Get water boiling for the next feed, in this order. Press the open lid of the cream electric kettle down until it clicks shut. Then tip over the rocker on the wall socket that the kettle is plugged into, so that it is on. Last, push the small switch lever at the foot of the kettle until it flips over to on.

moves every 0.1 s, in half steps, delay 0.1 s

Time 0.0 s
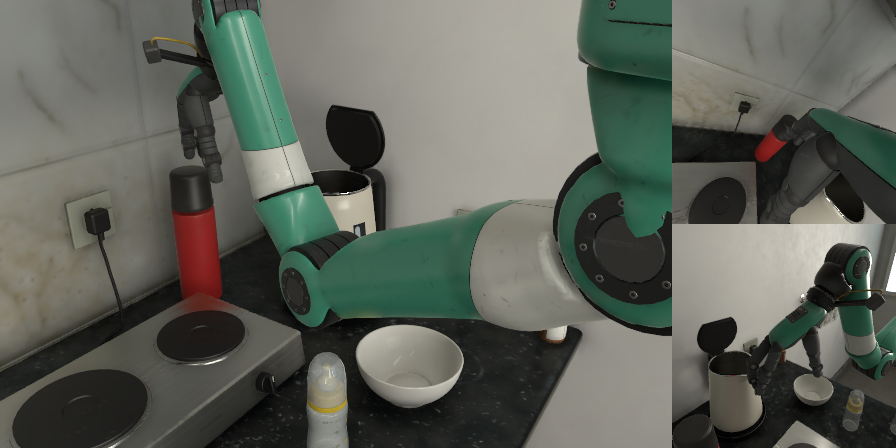C523 R446569474500600500457500590119t521486652i530630654m506630655

hold
Rt509505502i500504498m500501500
Rt546532501i502518492m500511498
Rt571569484i504529484m500528494
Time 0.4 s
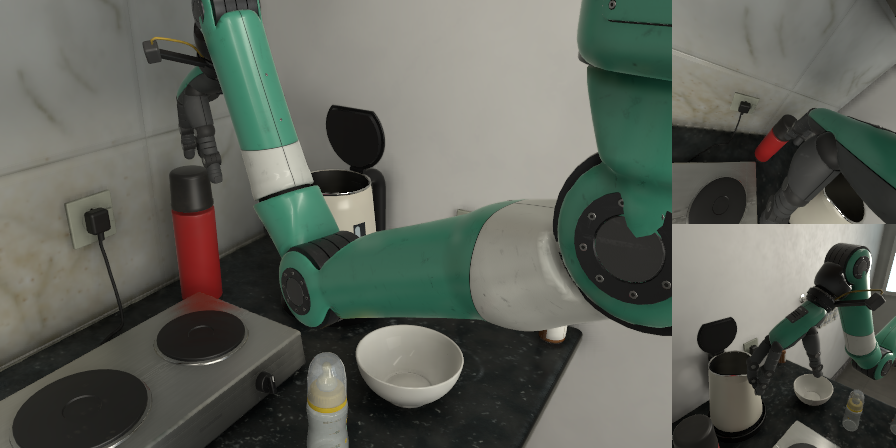C523 R446569474500600500457500590119t523487652i530630653m506630655

Rt561599459i506535476m500542485
Rt513605443i506531473m501544475
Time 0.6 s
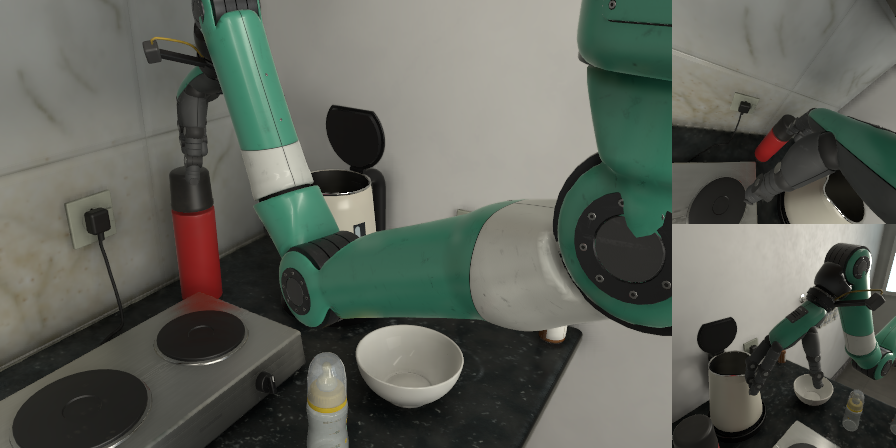C523 R446569474500600500457500590108t568517652i532647646m506644653

Rt478576455i504520481m501524483
Rt476535480i501506494m500512489
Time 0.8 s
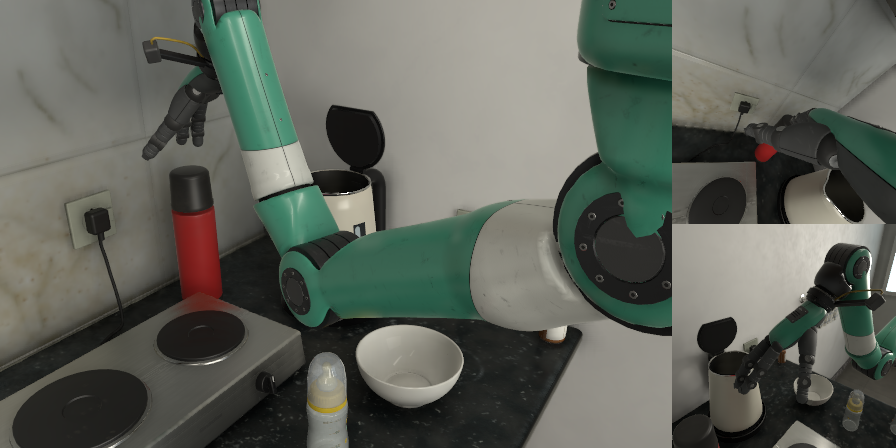C523 R446569474500600500457500590062t602589614i536667631m506675639

Ri498498502m500502498
Rt497491508i491470522m499470519
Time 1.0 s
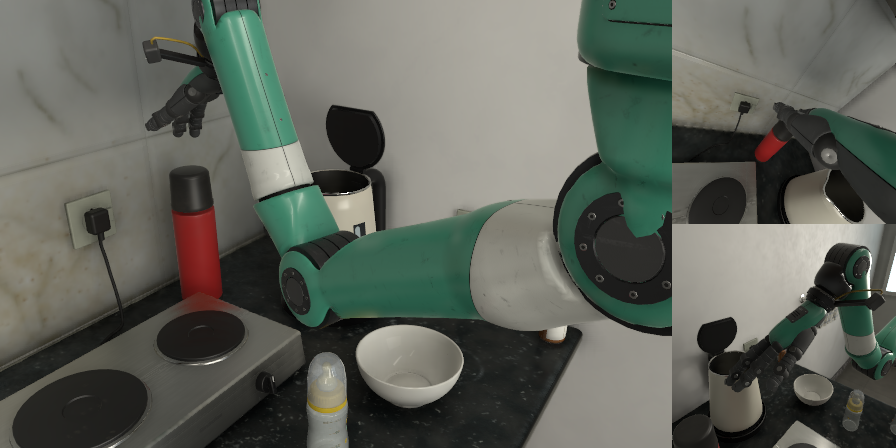C523 R446569474500600500457500590035t580623594i537673625m506685631

Rt491474515i488430532m499412522
Rt478457513i493405522m501380480
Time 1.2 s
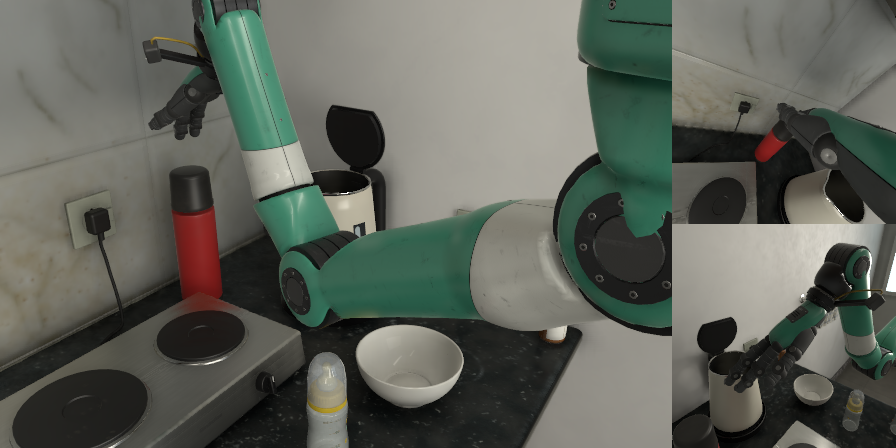C523 R446569474500600500457500590028t577622597i533663635m506678636

Rt463448500i498427505m503409444
Rt466457492i500461496m502460449
